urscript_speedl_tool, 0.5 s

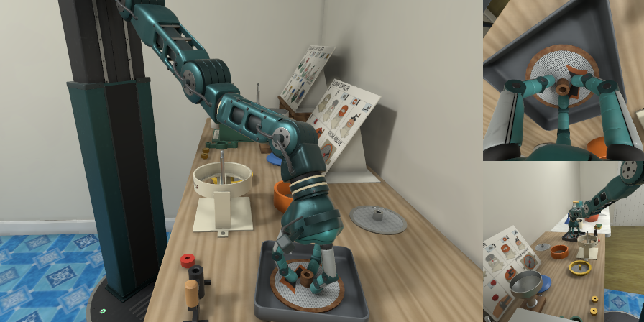R 114 390 441, -1 100 0, -40 0 92, 32, tips 0 -25 152, 21 12 152, -20 12 151. Base. Camera 412, 0 36 93, 100 0 0

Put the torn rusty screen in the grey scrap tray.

speedl(in_tool([-0.012, 0.005, -0.062, 0.00, 0.00, -0.01]), a=5)
rq_move(210)
set_thumb([0.000, 0.007, -0.001])
set_index([-0.011, -0.007, -0.003])
set_middle([0.008, -0.005, -0.002])
set_base([0.000, 0.000, 0.000])
